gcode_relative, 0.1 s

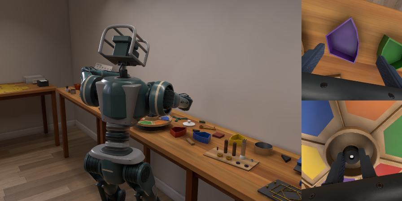R 461 30 939, 0 0 -100, -100 4 0, 27. L 538 281 972, 0 0 -100, 49 87 0, 101. Base. Camera -1247 -729 1530, 88 40 -25, 41 -91 0

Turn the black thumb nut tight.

T1 G91 G1 X0.0 Y0.0 Z0.0 A0.0 B0.0 C0.0 S0.0
